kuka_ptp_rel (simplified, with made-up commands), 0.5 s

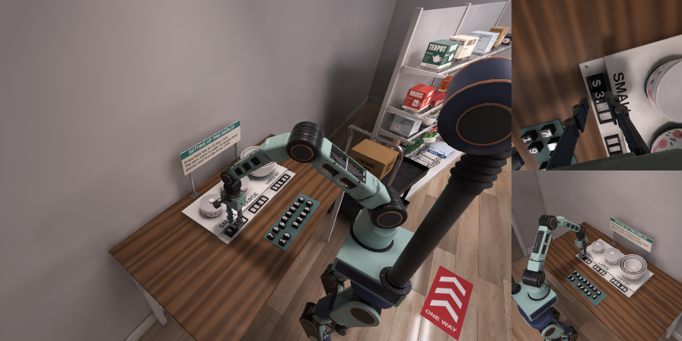R joints -30 48 -17 91 18 44 -86, 551 164 71, 0 0 -100, 100 0 0, 38. Torso joints 406. Base. Camera 50 694 944, 46 -63 -62, -81 -59 1

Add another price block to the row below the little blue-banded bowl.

PTP_REL {A1 0.21, A2 -11.84, A3 -0.09, A4 23.68, A5 0.89, A6 -11.94, A7 -5.85}
SET_torso({t1 -1.0})
